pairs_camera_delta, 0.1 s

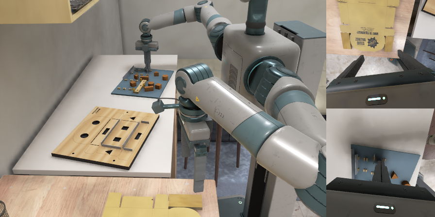R -92 -247 1886, 2 87 50, 97 10 -22, 1. L 77 161 825, 3 86 50, -16 -49 86, 128. Base. Camera 761, -3 -87 -50

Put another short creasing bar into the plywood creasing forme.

R: position x=+0 y=-3 z=-1 rotation rx=+0.0 ry=+0.0 rz=+0.0 grip=-1 | L: position x=+0 y=+0 z=+0 | base forward=+0 left=+0 turn_left=+0.0
